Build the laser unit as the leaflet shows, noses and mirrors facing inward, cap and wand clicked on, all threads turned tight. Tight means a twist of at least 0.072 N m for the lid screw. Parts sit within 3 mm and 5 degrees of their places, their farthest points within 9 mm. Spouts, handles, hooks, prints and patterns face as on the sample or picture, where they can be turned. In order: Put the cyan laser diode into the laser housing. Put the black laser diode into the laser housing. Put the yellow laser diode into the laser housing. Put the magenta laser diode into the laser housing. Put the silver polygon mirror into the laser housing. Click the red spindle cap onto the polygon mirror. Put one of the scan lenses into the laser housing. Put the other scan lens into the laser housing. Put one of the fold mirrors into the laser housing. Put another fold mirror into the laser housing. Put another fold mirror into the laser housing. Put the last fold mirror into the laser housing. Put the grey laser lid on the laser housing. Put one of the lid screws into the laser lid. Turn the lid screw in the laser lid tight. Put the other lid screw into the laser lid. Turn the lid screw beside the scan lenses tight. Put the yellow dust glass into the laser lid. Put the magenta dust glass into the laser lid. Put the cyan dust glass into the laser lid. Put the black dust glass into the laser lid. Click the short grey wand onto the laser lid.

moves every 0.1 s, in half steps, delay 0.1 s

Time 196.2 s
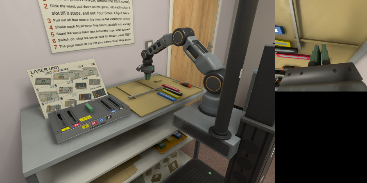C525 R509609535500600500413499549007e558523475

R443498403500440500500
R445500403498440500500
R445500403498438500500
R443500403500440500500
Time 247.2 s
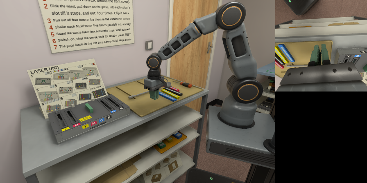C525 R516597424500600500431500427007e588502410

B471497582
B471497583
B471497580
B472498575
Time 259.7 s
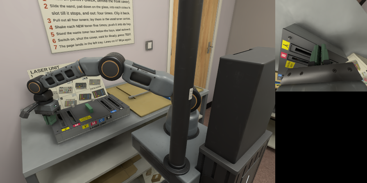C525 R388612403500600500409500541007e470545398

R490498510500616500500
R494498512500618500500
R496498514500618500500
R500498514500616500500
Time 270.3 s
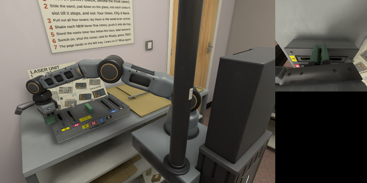C525 R386613404500600499443500582008e469547399

R498500516500618500500
R500500516500616500500
R504500514500616500500
R506500514500616500500
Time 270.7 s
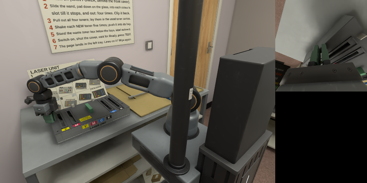C525 R385613407499600499528501596008e469548400

R508500512500610500500
R506500506500568500500
hold
R500500502500504500500
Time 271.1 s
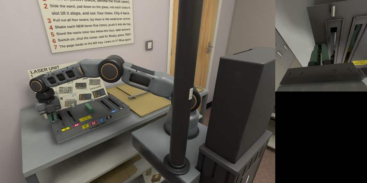C525 R387613409499600500579501561008e470546401

hold
hold
R500500500500500500510
R500500500502500500504
R500500500502492500500
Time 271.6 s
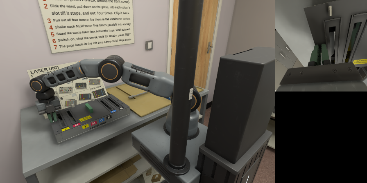C525 R387613409499600500580501560009e470546401

R494500498500450500500
R492500496500406500500
R490502492500386500500
R494502484500382498500
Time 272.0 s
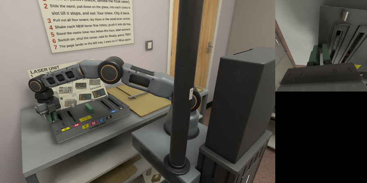C525 R385613409499600500544501590012e468549400

R500500482500382500500
R504500482500382500500
R506498484500382500500
R510500486500382500500
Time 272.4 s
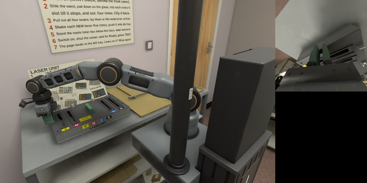C525 R385613405500600500459500591012e469548399

R512498490500382500500
R514498492500382500500
R516500494500382500500
R518500498500382500500
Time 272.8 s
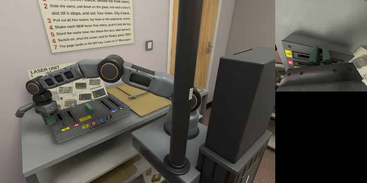C525 R388613403500600499403500525012e471543398

R514500506500384500500
R512500510500392500488
R506498508500432500500
R504500504500476500500
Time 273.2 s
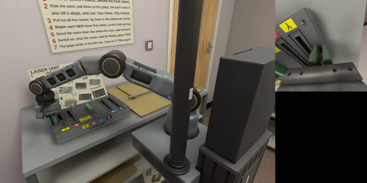C525 R391613403500600500415500447012e472540398

R500500502
R500500500
hold
R500500500500508500500
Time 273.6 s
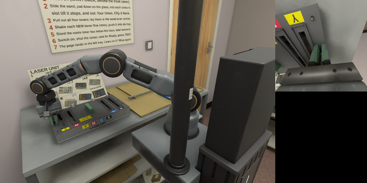C525 R391613404500600500418500443008e472540398

R494500498500550500500
R490500496500594500500
R486500498500612500500
R486500500500616500500
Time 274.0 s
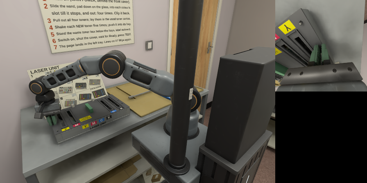C525 R389613403500600500401500486008e471543398

R486500504500618502500
R488500506500616502500
R490500510500618500500
R490500512500618500500
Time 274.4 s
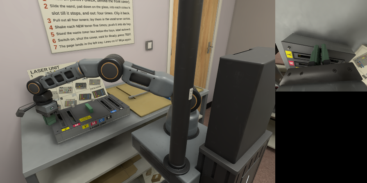C525 R387613404499600499426500568008e469546398

R494500514500618500500
R496500514500616500500
R500500516500618500500
R502500514500616500500
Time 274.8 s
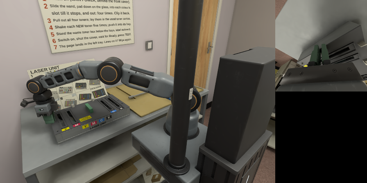C525 R385613407500600499507501600008e469548400

R506500514500616500500
R508500512502610500500
R506500508502568500500
R502500504500524500500
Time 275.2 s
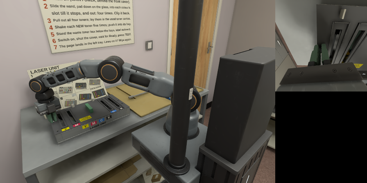C525 R387613409500600500577501564008e470547401

hold
hold
R500500502500500500510
R500500502500500500504
R496500500500472500500
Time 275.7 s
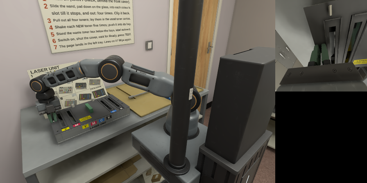C525 R387613409500600499580501560008e470547401

R490500496500426500500
R490500496502392500500
R494500492502382500500
R496500482500380500500
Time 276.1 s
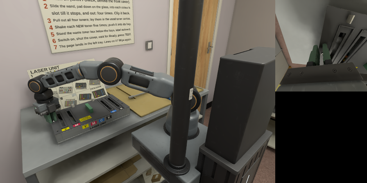C525 R385613408500600500534500594012e468550400

R502500482500382500500
R504500484500382500500
R508498484500382500500
R510498488500384500500
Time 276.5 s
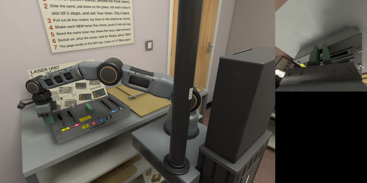C525 R385613405500600500448500586012e469548398

R514500490500382500500
R516500492500382500500
R518498496500382500500
R516500502500382500500
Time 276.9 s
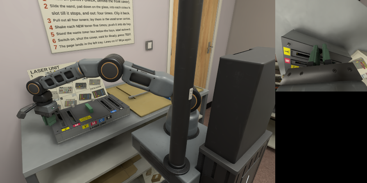C525 R388613402500600500401500514012e471542397

R514500508500382500500
R508500510500410500488
R504500506500458500500
R502500502
